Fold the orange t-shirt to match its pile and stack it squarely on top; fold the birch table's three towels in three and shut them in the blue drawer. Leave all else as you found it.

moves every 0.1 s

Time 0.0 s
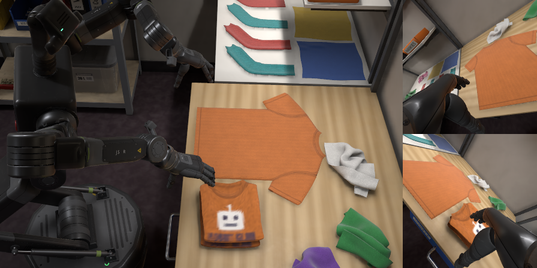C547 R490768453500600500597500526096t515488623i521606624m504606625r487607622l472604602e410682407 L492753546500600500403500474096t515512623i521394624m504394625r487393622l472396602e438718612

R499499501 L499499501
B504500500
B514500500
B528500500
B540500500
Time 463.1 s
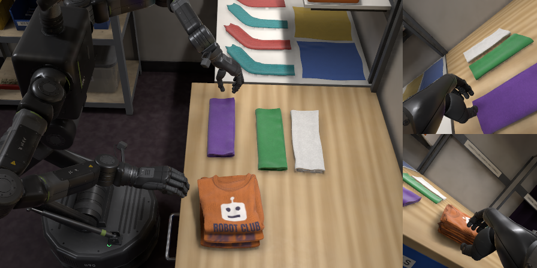C547 R480778452560580497580440496040t515519624i521574625m504574625r487575622l472577609e380718407 L523778564496600495400497505024t515473624i521433625m504433625r487433622l472431609e465722640

R476517473500500491500e476494504
R473519475500500492500
R470524478499500494500
R470527480499500494500
R473531486500500494500
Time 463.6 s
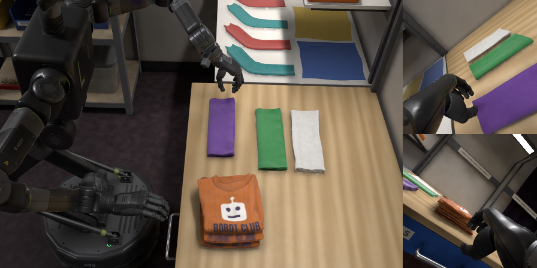C547 R466789439570572497572430497040t515519624i521574625m504574625r487575622l472577609e372715408 L523778564497600495400497505024t515473624i521433625m504433625r487433622l472431609e465723640

R478534491500500494500
R484534496
R490531499
R495525501499500500500
R497519501
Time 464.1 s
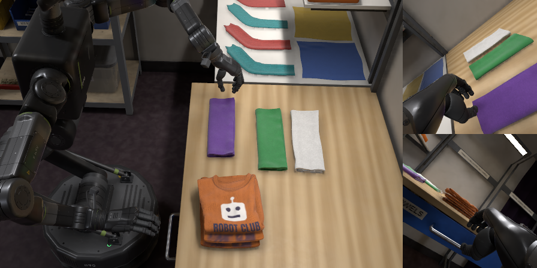C547 R460805438573568497568427497040t515519624i521574625m504574625r487575622l472577609e384723407 L523778564497600495400497505024t515473624i521433625m504433625r487433622l472431609e465723640

R498511501
hold
hold
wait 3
R501498501
hold
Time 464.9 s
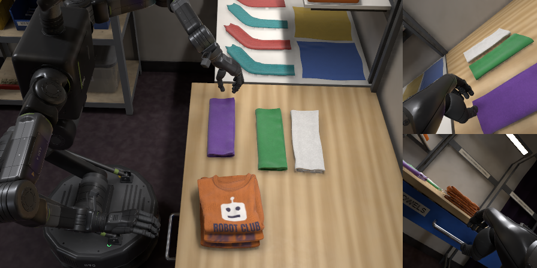C547 R460807438573568497568427497040t515519624i521574625m504574625r487575622l472577609e387725407 L523778564497600495400497505024t515473624i521433625m504433625r487433622l472431609e465723640

hold
R500499501
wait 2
R501500501t500504500i500496500m500496500r500496500l500496500
R502501502t501511499m500498500
R503503502t500503500i500498500m500498500
R504503502t500510498i500496499m500497499
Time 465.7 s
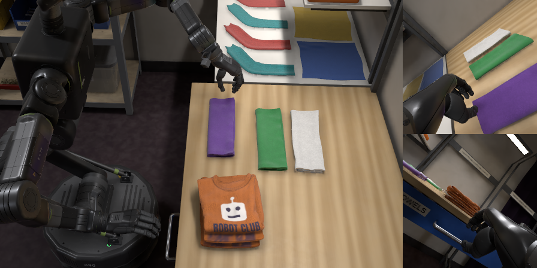C547 R461807438573568497568427497030t516526624i521571625m504572625r487571622l472573609e388726407 L523778564497600495400497505024t515473624i521433625m504433625r487433622l472431609e465723640

R504503501t499497500i500500501m500500501
R504503501t500505499i500498500m500499500
R504503502t500495502i500501501m500500501
R504503502t500496501
R504504502
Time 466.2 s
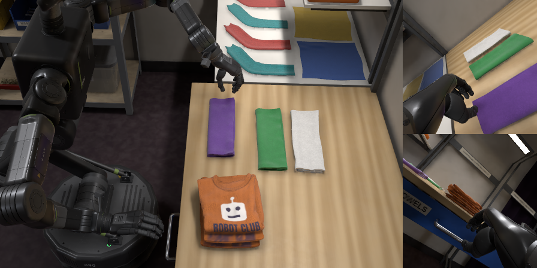C547 R463810438573568497568427497030t515525624i521570626m504570625r487571622l472573609e391728407 L523778564497600495400497505024t515473624i521433625m504433625r487433622l472431609e465723640

R504504501
R504503501
R503503501
R503503502
R504503502
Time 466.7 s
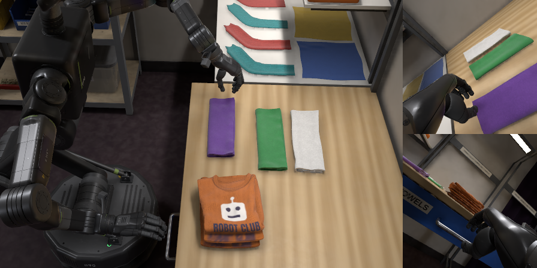C547 R465812439573568497568427497032t515523624i521570626m504570626r487571622l472573609e394730407 L523778564496600495400497505024t515473624i521433625m504433625r487433622l472431609e465723640

R504503501
R504504501
R504504501e501505501
R504503502500499499500
R503503501
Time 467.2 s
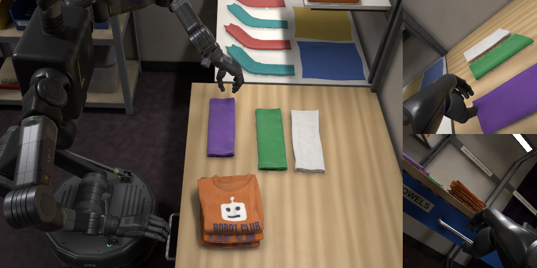C547 R468814439573568497568427497032t515523624i521570626m504570626r487571622l472573609e395732408 L523777564497600495400497505024t515473624i521433625m504433625r487433622l472431609e464722640

R504503501
R504503501
R504503501
R504503501
R504503501
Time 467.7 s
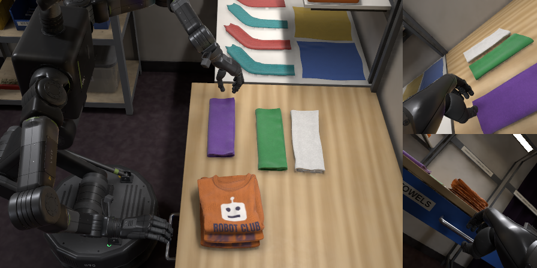C547 R470816439573568497568427497032t515523624i521570626m504570626r487571622l472573609e398735408 L523778564496600495400497505024t515473624i521433625m504433625r487433622l472431609e465722640

R504503501
R504503501
R504503501
R504503501
R504503501
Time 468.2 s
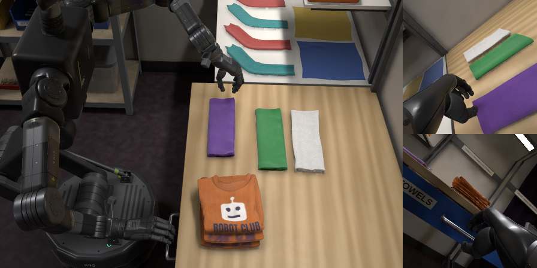C547 R472819439573568497568427497032t515523624i521570626m504570626r487571622l472573609e400737409 L523778564496600495400497505024t515473624i521433625m504433625r487433622l472431609e465722640

R504503501
R504502501
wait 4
R499499500
hold
hold
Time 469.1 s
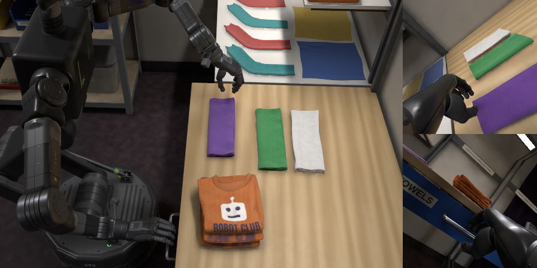C547 R474820439573568497568427497032t515523624i521570626m504570626r487571622l472573609e401738409 L523778564496600495400497505024t515473624i521433625m504433625r487433622l472431609e465722640

Rt500501500i500498500m500498500r500499500l500499500
Rt500505500i500494500m500494500r500495500l500495500
R499499501i500494500
Rt500505500i500493500m500494500r500495500l500495500
Rt500504500i500493500m500494500r500495500l500495500
Rt500504500i500493500m500494500r500495500l500495500
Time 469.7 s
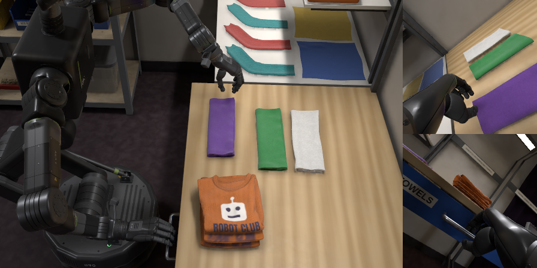C547 R474820439573568497568427497018t515529624i521561626m504562626r487564622l472567609e401738409 L523778564496600495400497505024t515473624i521433625m504433625r487433622l472431609e465722640

Rt500504500i500493500m500494500r500495500l500495500
Rt500504500i500493499m500494499r500495500l500495500
Rt500504500i500494499m500494499r500495500l500495500
Rt500505500i500498499m500499499r500494500l500495500
Rt500505500r500494500l500495500
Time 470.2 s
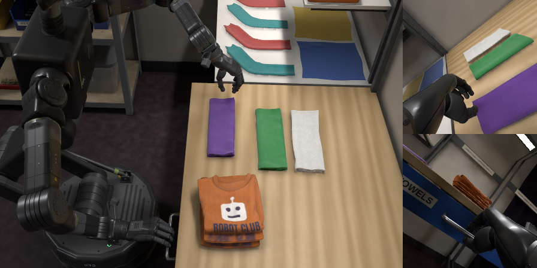C547 R474820439573568497568426497005t515535625i521555626m504555626r487557622l472558609e401738409 L523778564496600495400497505024t515473624i521433625m504433625r487433622l472431609e464722640

Rt500503499i500496499m500498499r501498499l500493500
Rt502519492i499486495m500492497r501495498l501493500
Rt504534482i498478490m501488495r502492497
Rt506541476i498475487m501487494r501492497
Rm501489495r501493497l501496499
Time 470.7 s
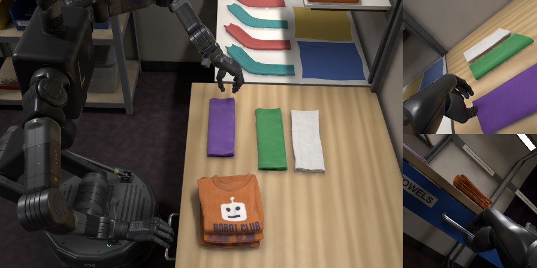C547 R474820439573568497568427498000t516538624i522552625m504552624r488554622l472553610e401738409 L523778564496600495400497505024t515473624i521433625m504433625r487433622l472431609e465722640

R498498501t505540476r501493497
hold
Rl501495498
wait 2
R497498501
R495498501
R493497501
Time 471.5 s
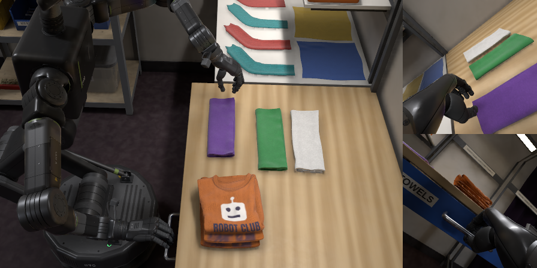C547 R473820439573568496568427499000t516538623i521552625m504551625r488554622l472553610e401738409 L523778564496600495400497505024t515473624i521433625m504433625r487433622l472431609e464722640

R492497501
R492497501
R492497501m501492495l502495498
R492497501
R492497501
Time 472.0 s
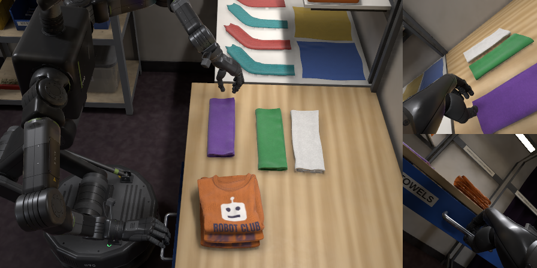C547 R470820439573568496568427499000t516538623i521552625m505551625r488554622l472553610e400738409 L523778564496600495400497505024t515473624i521433625m504433625r487433622l472431609e464722640

R493497501
R495497501
hold
hold
R498497501m499491494l501497499
R495497501
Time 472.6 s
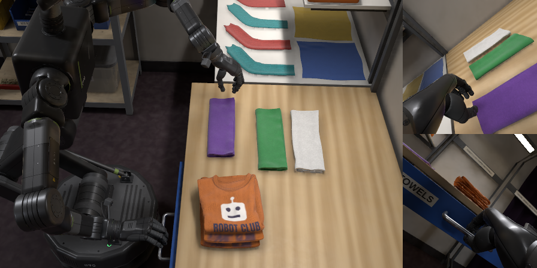C547 R469820439573568496568427499000t516538623i521552625m505551624r488554622l472553610e399737409 L523778564496600495400497505024t515473624i521433625m504433625r487433622l472431609e464722640

R492497502
R487497502
R483497502
R479497502501500500500
R477497502
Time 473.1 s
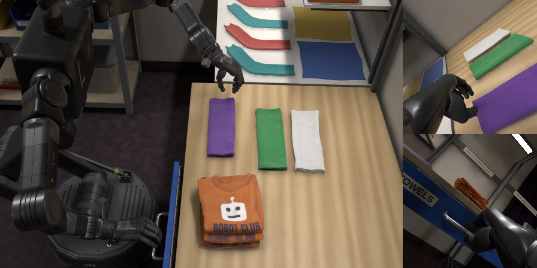C547 R463820440573568496568427499000t516539623i521552625m503551624r488554622l472553610e397737409 L523778564496600495400497505024t515473624i521433625m504433625r487433622l472431609e464722640

R475497502
R475496502
R474496503501500500500
R473496503
R473496503
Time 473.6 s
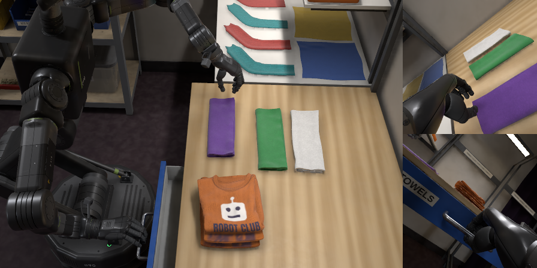C547 R451820440573568496568427500000t516539623i521552625m503551624r488554622l472552609e394736408 L523778564496600495400497505024t515473624i521433625m504433625r487433622l472431609e464722640

R473496503501500499500
R474496503
R473496503
R473496503501501500500
R473496503
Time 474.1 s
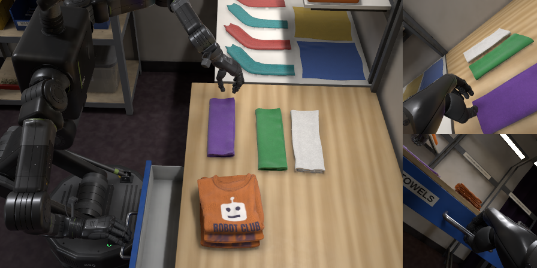C547 R438821441573568495568427500000t516539623i521551625m503551624r488554622l472552609e392737408 L523778564496600495400497505024t515473624i521433625m504433625r487433622l472431609e464722640

R475496503
R476496503
R477496503
R479496503500499499500
R482496503
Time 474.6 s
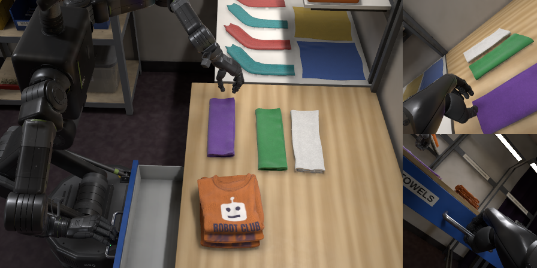C547 R427821441573568495568427500000t516539623i521551625m503551624r488554622l472552609e391739409 L523778564496600495400497505024t515473624i521433625m504433625r487433622l472431609e464722640

R486496502
R491495502
hold
hold
R498496502
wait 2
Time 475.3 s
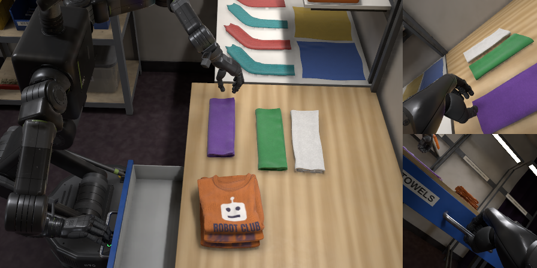C547 R424821441574567495567426501000t516539623i521551625m503550624r488553622l471552609e390740409 L523778564496600495400497505024t515473624i521433625m504433625r487433622l472431609e464722640

R496496502
R493496502
R492496502
R492496502
R492496502
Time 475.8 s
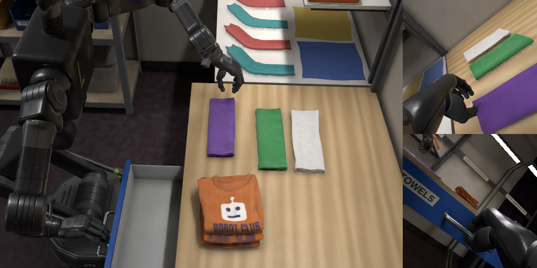C547 R421821442574567495567426501000t516539623i521551625m503550624r488553622l472552609e390741409 L523778564496600495400497505024t515473624i521433625m504433625r487433622l472431609e464722640

R492496502
R492496502
R492496502e494498499
R492496502
R492496502
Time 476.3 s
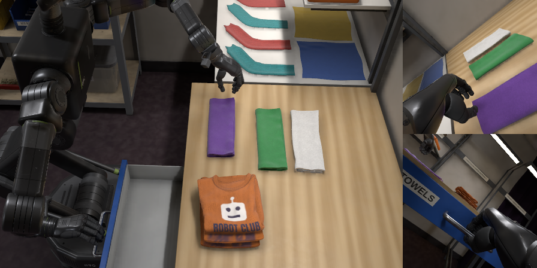C547 R418821442574567495568426501000t516539623i521551625m503550624r488553622l472552609e389741409 L523778564496600495400497505024t515473624i521433625m504433625r487433622l472431609e465722640

R492497502
R492497502
R492497502
R493497502
R493497502
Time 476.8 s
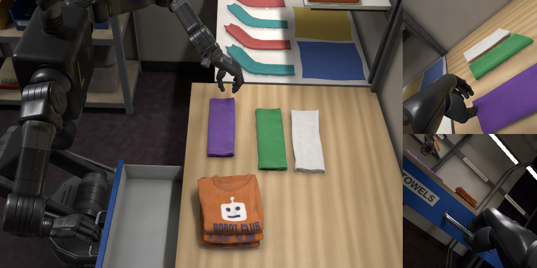C547 R415821442574567495567426501000t516539623i521551625m503550624r488553622l471552609e388743410 L523778564496600495400497505024t515473624i521433625m504433625r487433622l472431609e465722640

R492497502e495499500
R492497502e494499500
R492497502
R492497502
R492497502
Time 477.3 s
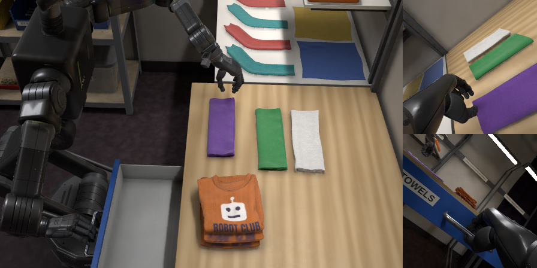C547 R412821442574567495567426501000t516539623i521551625m503550624r488553622l471552609e387743410 L523778564496600495400497505024t515473624i521433625m504433625r487433622l472431609e464722640

R492497502
R493497503
R492497503
R492497502e495500500
R492497502e494499500
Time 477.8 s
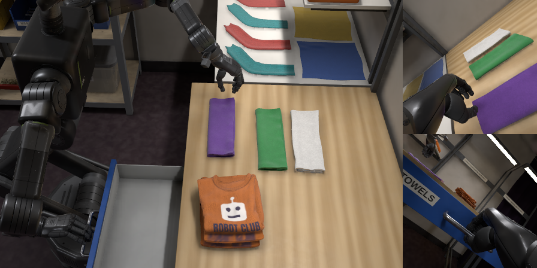C547 R409821442574567495567426501000t516539623i521551625m503550624r488553622l471552609e386744410 L523778564496600495400497505024t515473624i521433625m504433625r487433622l472431609e464722640

R493497502
R493497503
R492497503
R492497503
R492497503
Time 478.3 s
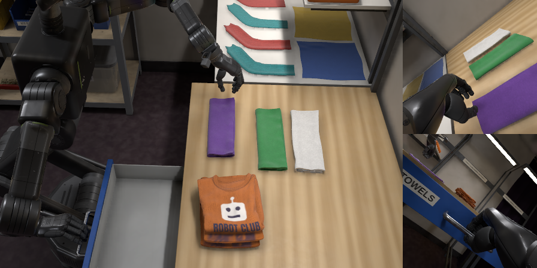C547 R406821442574567494567426501000t516539623i521551625m503550624r488553622l471552609e384745411 L523778564496600495400497505024t515473624i521433625m504433625r487433622l472431609e464722640

R492497502
R492497502e495500500
R492497503e494497499
R492497503
R492497502
